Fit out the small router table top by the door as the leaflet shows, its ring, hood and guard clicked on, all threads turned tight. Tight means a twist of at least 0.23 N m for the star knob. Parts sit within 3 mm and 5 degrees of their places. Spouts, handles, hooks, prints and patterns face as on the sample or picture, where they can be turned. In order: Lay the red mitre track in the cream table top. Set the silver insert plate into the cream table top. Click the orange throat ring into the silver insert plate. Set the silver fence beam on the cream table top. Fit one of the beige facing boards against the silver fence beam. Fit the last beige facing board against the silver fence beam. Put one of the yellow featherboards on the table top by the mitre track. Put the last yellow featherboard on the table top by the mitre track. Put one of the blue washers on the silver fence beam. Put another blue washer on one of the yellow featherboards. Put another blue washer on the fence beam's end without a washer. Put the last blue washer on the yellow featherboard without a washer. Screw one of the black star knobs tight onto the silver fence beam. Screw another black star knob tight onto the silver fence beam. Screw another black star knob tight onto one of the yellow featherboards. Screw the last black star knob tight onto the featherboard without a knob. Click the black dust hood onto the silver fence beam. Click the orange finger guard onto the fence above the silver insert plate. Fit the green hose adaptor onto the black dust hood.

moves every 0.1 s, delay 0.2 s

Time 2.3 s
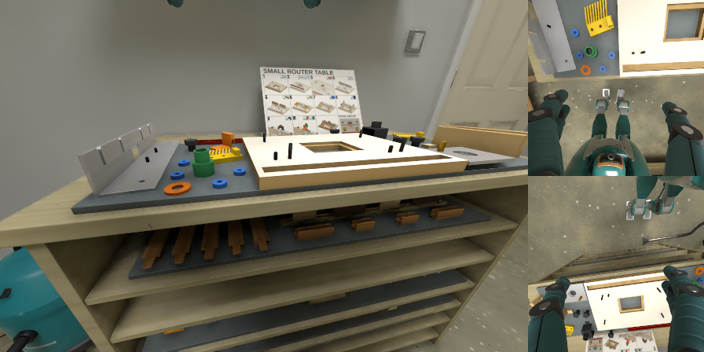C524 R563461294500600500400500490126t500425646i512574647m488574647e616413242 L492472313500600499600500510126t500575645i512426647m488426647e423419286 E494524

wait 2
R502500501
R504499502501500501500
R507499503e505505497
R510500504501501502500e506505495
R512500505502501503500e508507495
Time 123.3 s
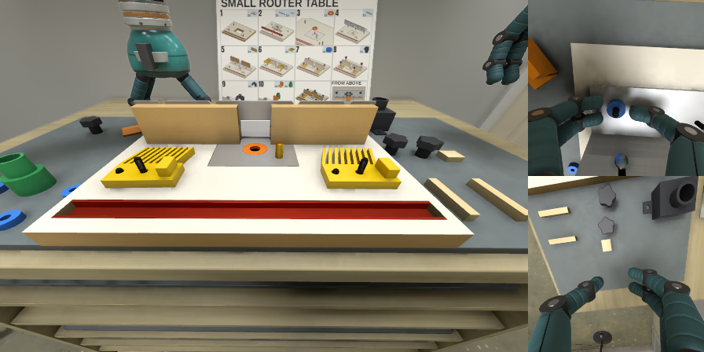C537 R591510321500600500509500600034t500474645i512525646m488525647e630453257 L456534335497600502600503499031t500525629i512477631m488477630e399473289 E500538

L494455488499511500500
L489460478499520500500
L482475466499530499500
L477493457498539499500
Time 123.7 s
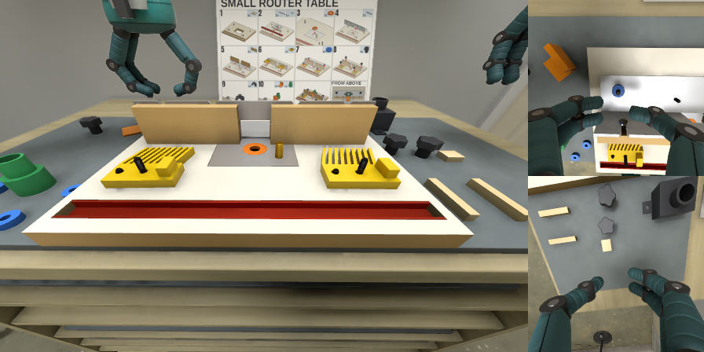C537 R591510321500600500509500600034t500474645i512525646m488525647e630453257 L455518332497600502600503491031t500525629i512477631m488477630e396465288 E500538

L474511451498545500500e462495466
L474524450498547500500
L475532452498544500500
L478535458498539500500
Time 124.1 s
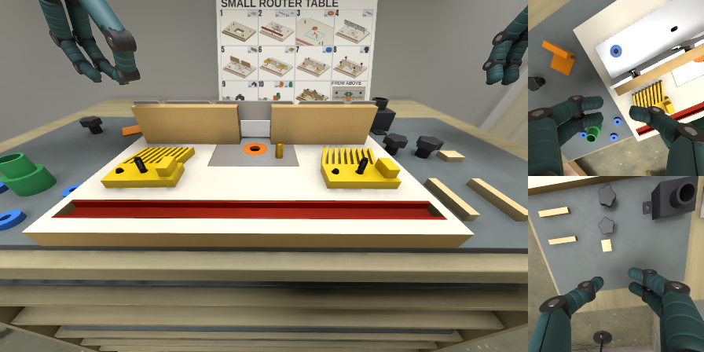C537 R591510321500600500509500600034t500474645i512525646m488525647e630453257 L446513315499600502580502440031t500525629i512477631m488477630e382461277 E500538

L483534467498531500500
L489530477498522500500
L494524489499511500500
L498517497
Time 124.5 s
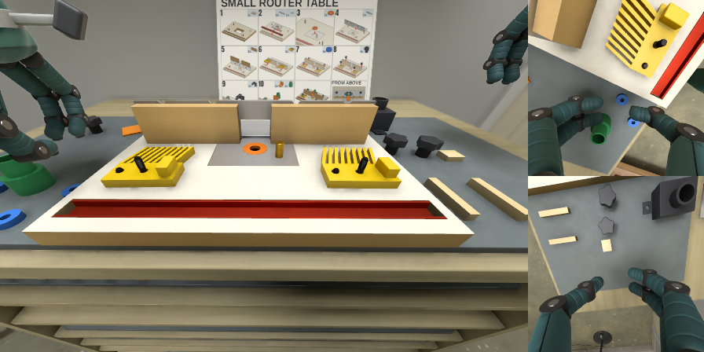C537 R591510321500600500509500600034t500474645i512525646m488525647e630453257 L437528296500600499534500406031t500525629i512477631m488477630e371462263 E500538

L500509500500500501500
L500503500
L500501500500500500500
hold
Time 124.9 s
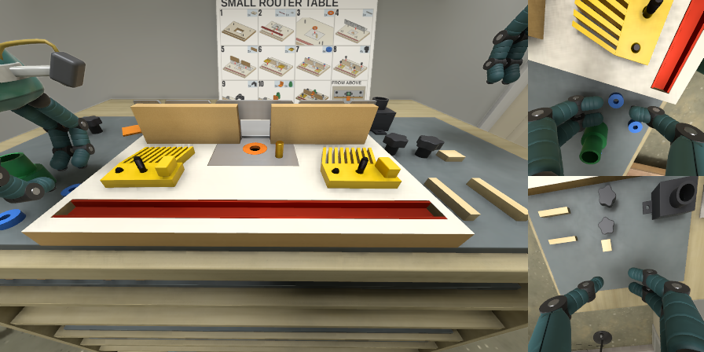C537 R591510321500600500509500600034t500474645i512525646m488525647e630453257 L435535293500600499525499403031t500525629i512477631m488477630e370465261 E500538

hold
hold
L500507501
L500514501
L500515500
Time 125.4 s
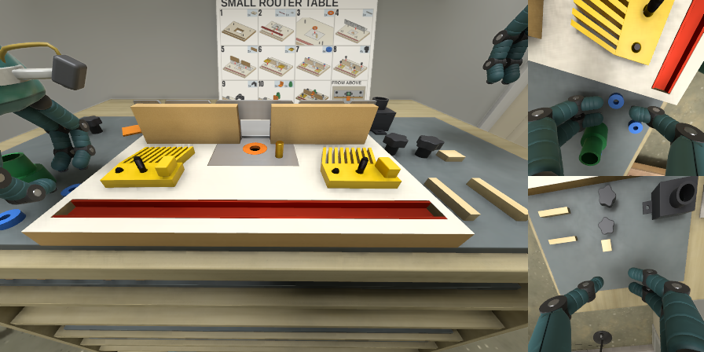C537 R591510321500600500509500600034t500474645i512525646m488525647e630453257 L435536293499600499525499403031t500525629i512477631m488477630e370465261 E500538

L500512500500500499500
L500507500
hold
hold
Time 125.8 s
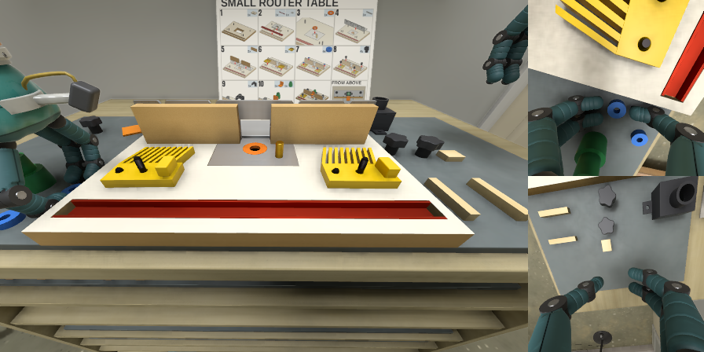C537 R591510321500600500509500600034t500474645i512525646m488525647e630453257 L435542293500600498525498403031t500525629i512477631m488477630e370468261 E500538

Lt500495500i500504500m500504500
Lt500494500i500505500m500505500
Li500505500
Lt500497500i500505500m500505500
Lt500498500i500505500m500505500
